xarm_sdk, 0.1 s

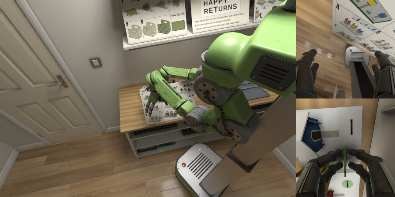R 593 -28 49, 1 -1 -100, -91 42 -1, 12, tips 19 -14 146, 18 14 146, -18 14 146, -18 -14 147. L 404 220 219, 0 0 -100, 0 -100 0, 126, tips 18 74 147, 18 -74 147, -18 -74 147, -18 74 147. Base. Camera -67 562 932, 59 -35 -73, -60 -79 -10
right.set_servo_cartesian([592.8, -28.5, 48.6, -179.5, -0.2, -114.8])
right.set_gripper_position(83)
right.move_thumb(18.5, -14.5, 146.1)
right.move_index(18.4, 13.8, 146.2)
right.move_middle(-18.4, 13.9, 146.3)
right.move_ring(-18.4, -14.1, 146.8)
left.set_servo_cartesian([404.2, 220.0, 218.5, -180.0, 0.0, 0.0])
left.set_gripper_position(850)
left.move_thumb(18.4, 74.0, 146.6)
left.move_index(18.4, -74.1, 146.5)
left.move_middle(-18.4, -74.1, 146.5)
left.move_ring(-18.4, 74.1, 146.5)
base.move(0.0, 0.0, 0.0)

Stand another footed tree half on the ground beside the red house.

right.set_servo_cartesian([592.9, -28.6, 53.6, -179.5, -0.2, -114.8])
right.set_gripper_position(87)
right.move_thumb(18.5, -14.4, 146.1)
right.move_index(18.4, 14.3, 146.1)
right.move_middle(-18.4, 14.2, 146.2)
right.move_ring(-18.4, -14.4, 146.8)
left.set_servo_cartesian([404.2, 220.1, 218.4, -179.9, 0.0, 0.0])
base.move(-0.1, -0.1, 0.0)
